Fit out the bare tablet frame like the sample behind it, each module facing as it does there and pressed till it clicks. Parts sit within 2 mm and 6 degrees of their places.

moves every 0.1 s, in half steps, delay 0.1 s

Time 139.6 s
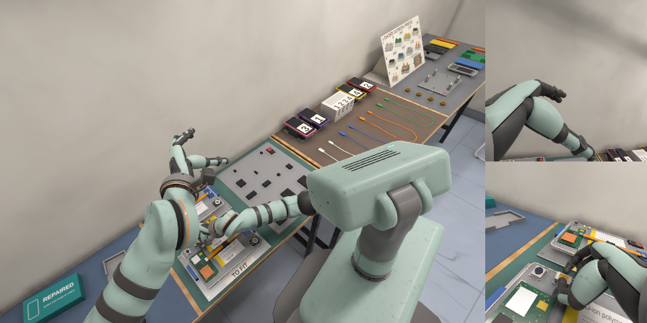C547 R440725361458584465436500577003t515527590i516548592m506537555e544698382 L474592348554537575573524436081t513510603i518411604m503411605e435619246

R502504501492502494500
R504502502494502495500
R504500502
R502500501
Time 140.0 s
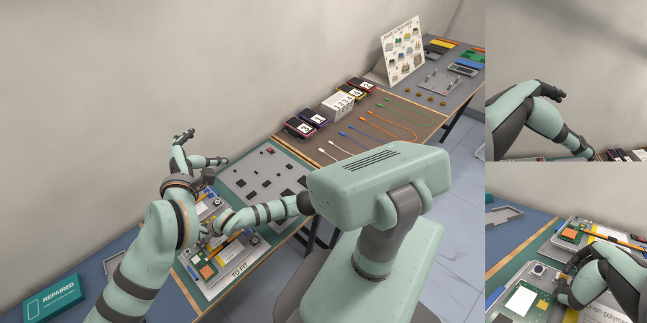C547 R440726361462584461437507577003t515527590i516548592m506537555e543697382 L474592348554537575573524436081t513510603i518411604m503411605e435619246

R503502499
hold
hold
hold
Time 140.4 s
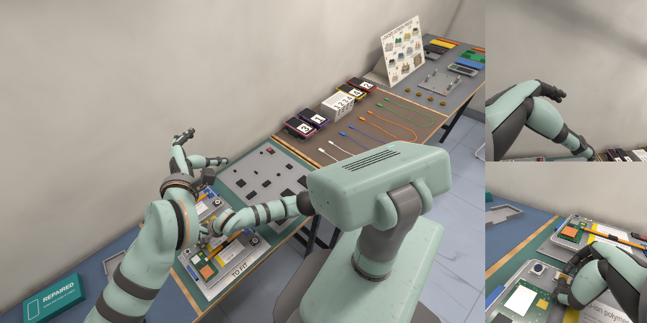C547 R440727361462584461437507577003t515527590i516548592m506537555e543698381 L474592348554537575573524436081t513510603i518411604m503411605e435619246

R502502501t501507497i501494497
R502504501t501512494i501490494
R503506499t502518491i503485491
R503508499t502520488i504483488m500501499
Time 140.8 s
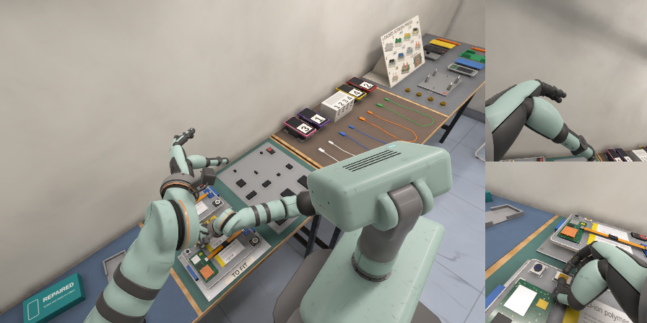C547 R440727361461584461437507577003t515527590i515548592m506537555e543698381 L474592348554537575573524436081t513510603i518411604m503411605e435620246

R503514499t503522487i505481486m500501498
R502518501t503524485i505479484
R503522499
R503526499
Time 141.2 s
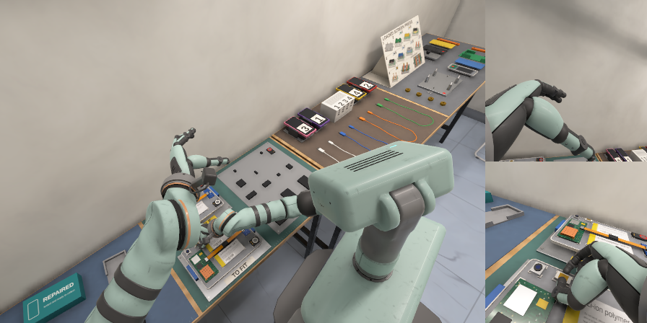C547 R440727361461583461437507577004t516527590i515548591m506538554e543698381 L474592348554537575573524436081t513510603i518411604m503411605e435620246

R502526501
hold
R503518499
R503510499e501500503
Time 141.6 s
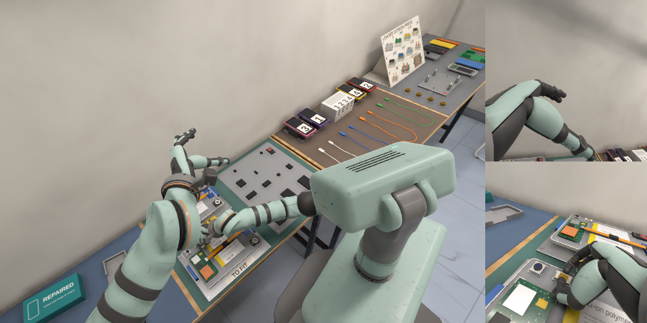C547 R440728361461583461437506577004t516526591i516548590m506538553e543698381 L474592348554537575573524436081t513510603i518411604m503411605e435620246

R503504499e500498504
R503498499
hold
hold
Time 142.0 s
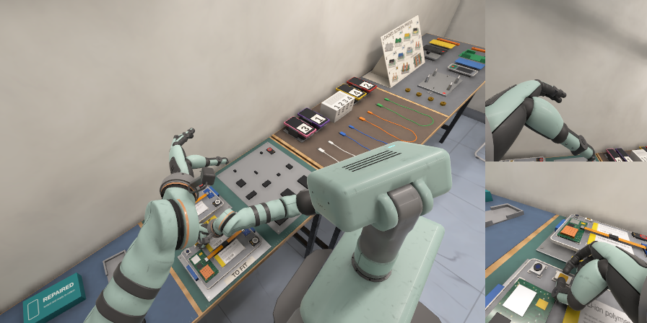C547 R440728361462584461437507577004t516527591i516547591m506538553e543697382 L473592349554537575573524436081t513510603i518411604m503411605e435620246

R503498499t501520488i503484489
R503496499t500507497i501494497
Rt500499500i500500499
R503494499t500498500i500501500
R503484499t500497500i500502500
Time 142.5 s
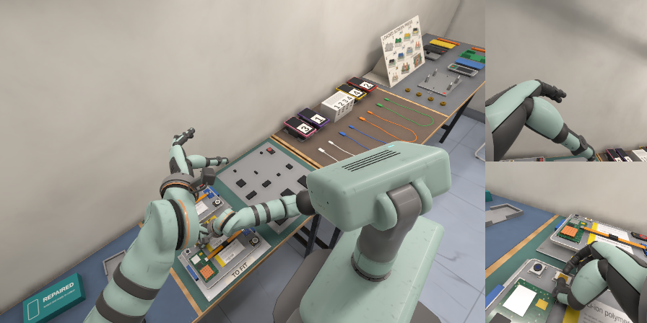C547 R440727361462584461437507577004t516527591i516548591m506538553e543697382 L474592349554537575573524436081t513510603i518411604m503411605e435620246

R507472503503496499500t500496500i500503500
R518464524507488494500t499495500i499507500m500499503
R529460547510480489500t498491500i498512500m500499506
R542468566513474486500t498492499i498512500m500499506
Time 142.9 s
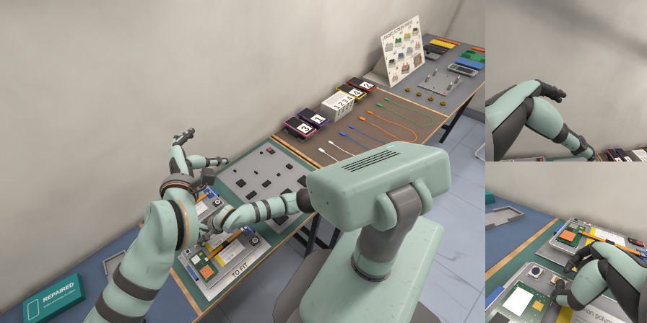C547 R441723363465585462434506575009t516523591i516551591m506538554e543696385 L474592348554537575573524436081t513510603i518411604m503411605e435620246

R551478579516470485500m500500505e535462572
R556488584518468486500t499498499m500500504
R556492584519468489500
R556494584519470489500
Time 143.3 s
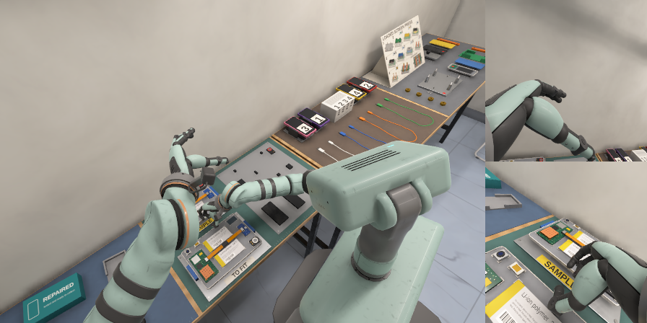C547 R452718380482592467420506560022t514515590i514563591m506537561e550688399 L474592349554537575573524436081t513510603i518411604m503411605e435619246

R556496584519470489500
R557498582520468490500
R558498583521468492500
R557496582523470493500
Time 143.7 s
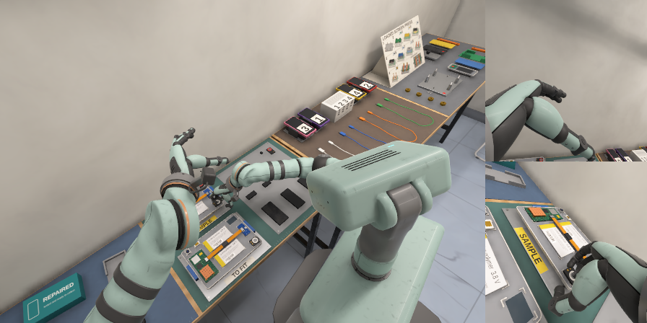C547 R466718401497598480407505537022t513515590i514563591m506537562e564680412 L474592349554537575573524436081t513510603i518411604m503411605e435620246

R557496582522470495500
R557496582522470495500
R557498582521470497500
R557498580523468498500
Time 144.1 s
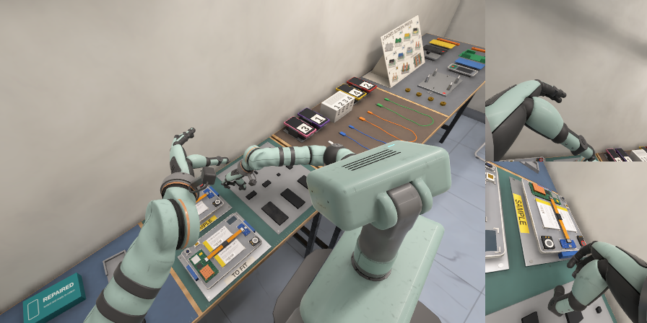C547 R477718418503600495402504519022t513515590i514563591m506537562e572676416 L474592349554537575573524436081t513510603i518411604m503411605e435620246

R557498580522468499500
R559498581523470502500
R559496581523470502500
R559498581523468502500
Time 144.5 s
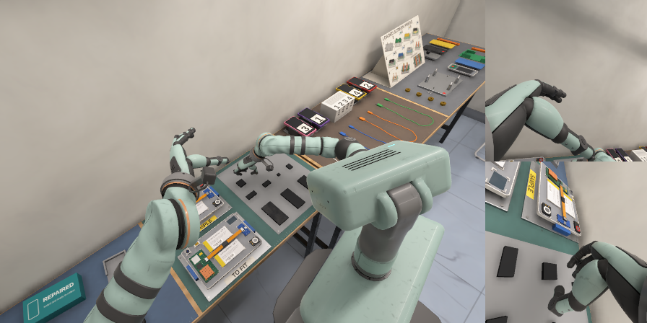C547 R489718436502599513400502496022t513515590i514563591m506537562e583672418 L474592349554537575573524436081t513510603i518411604m503411605e435620246

R558498583522468504500
R559498581523470507500
R559500581523470508500
R559504581523468508500
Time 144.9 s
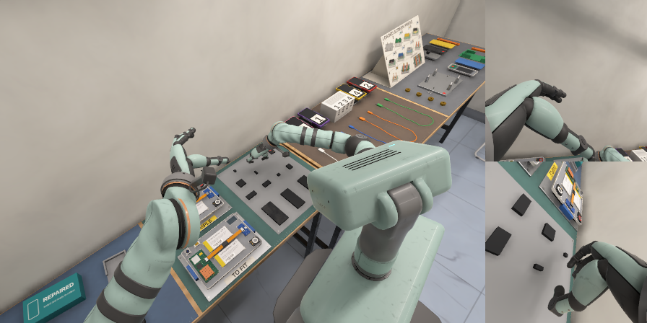C547 R503718458492595530405501470022t513515590i514563591m506537562e592671418 L474592349554537575573524436081t513510603i518411604m503411605e435620246

R558508578521470508500
R553514571518472509500
R543520560517476510500
R531526541514480507500
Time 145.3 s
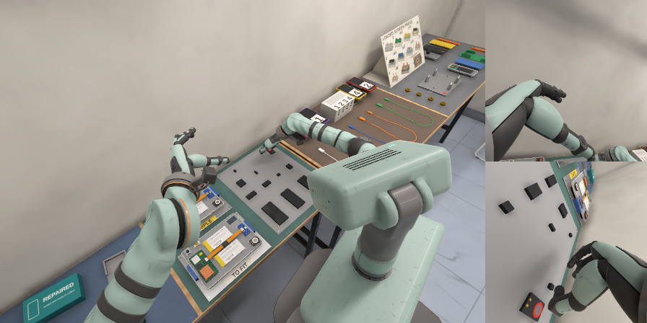C547 R514720473479590538412500452022t513515590i514563591m506537562e592673418 L474592349554537575573524436081t513510603i518411604m503411605e435620246

R519528525511484505500
R510524511507490503500
R504516502
R502506496503500499500
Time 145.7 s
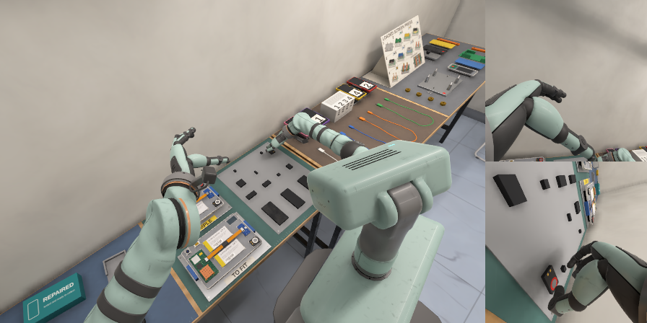C547 R518727481469585542419500441022t513515590i514563591m506537562e586676417 L474592349554537575573524436081t513510603i518411604m503411605e435620246

hold
hold
hold
hold
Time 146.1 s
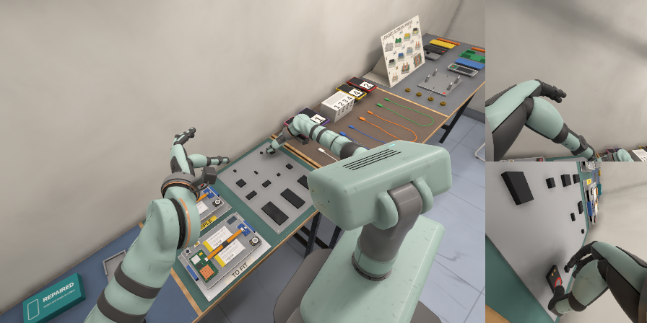C547 R518728481470585543419500441022t513515590i514563591m506537562e586676416 L474592349554537575573524436081t513510603i518411604m503411605e435619246

hold
R499496497
R497494496
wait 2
R502496496
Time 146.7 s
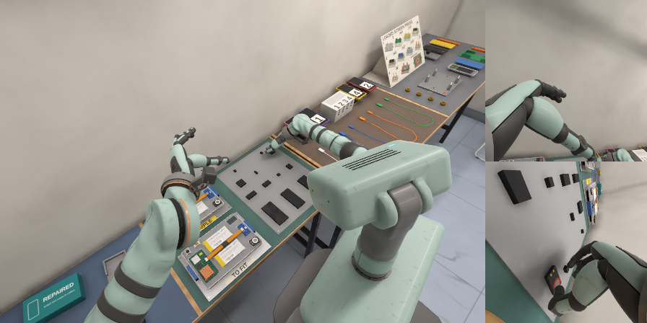C547 R518728480470585543419501441022t513515590i514563591m506537562e586676416 L474592349554537575573524436081t513510603i518411604m503411605e435620246

hold
R501498498
R498502499
R496508503501500503500
R496512505
R496510505
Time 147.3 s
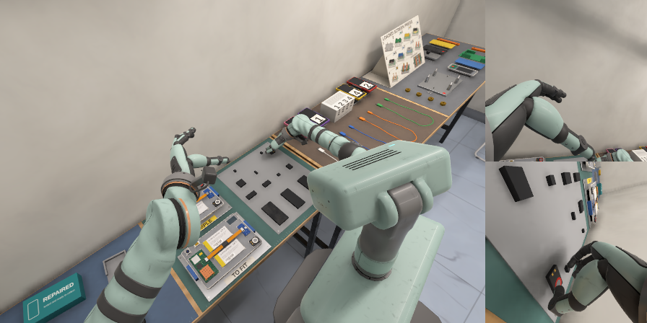C547 R517730481469585543419500441022t513515590i514563591m506537562e583677416 L474592349554537575573524436081t513510603i518411604m503411605e435620246

R496506505
R497506501
R498502499
R500500500
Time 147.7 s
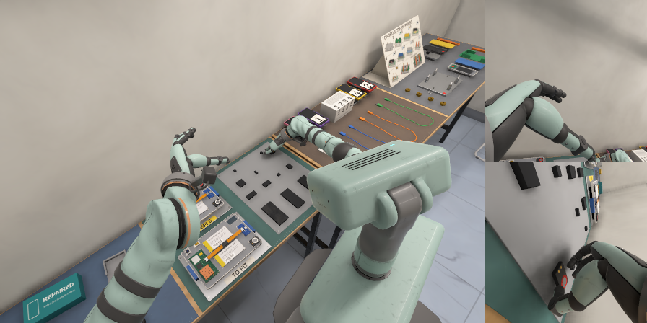C547 R516732482468585543419500441022t513515590i514563591m506537562e579676416 L474592349554537575573524436081t513510603i518411604m503411605e435620246

hold
R499498497
hold
hold
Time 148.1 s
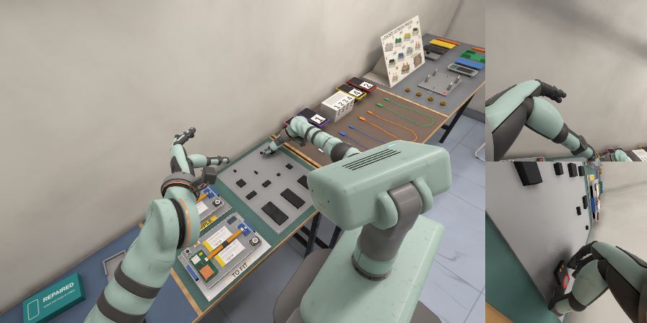C547 R516733483469585543419500441022t513515590i514563591m506537562e577676416 L474592349554537575573524436081t513510603i518411604m503411605e435620246

hold
Rt501504500i501495500
hold
hold
Rt500503500i500495500
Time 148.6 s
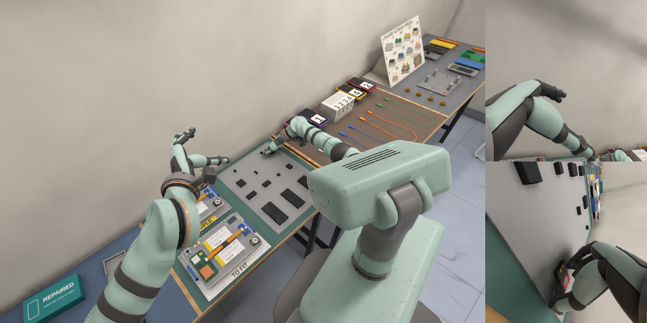C547 R516733483469585543419500441018t514518590i514560591m506537562e577676416 L474592349554537575573524436081t513510603i518411604m503411605e435620246

Ri500495500
Rt500502500i500495500
Rt500499500i500499500
Rt500502499i500498498m500500499
